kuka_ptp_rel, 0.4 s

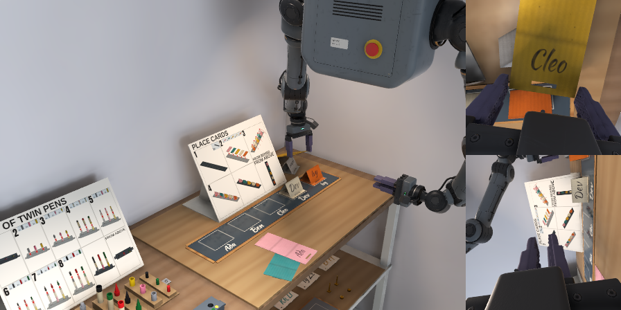R joints 10 15 -48 45 -63 44 60, 255 22 183, 1 100 0, 0 0 -100, 16. L joints 20 13 32 42 -17 -70 53, 445 468 100, -2 -13 -99, 95 -30 3, 94. Torso joints 786. Base. Camera -1274 -601 1004, 70 58 -42, 65 -76 1

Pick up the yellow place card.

L: PTP_REL {A1 0.44, A2 0.27, A3 -0.35, A4 -1.56, A5 0.42, A6 1.06, A7 -0.29}
L: GRIP(85.0)
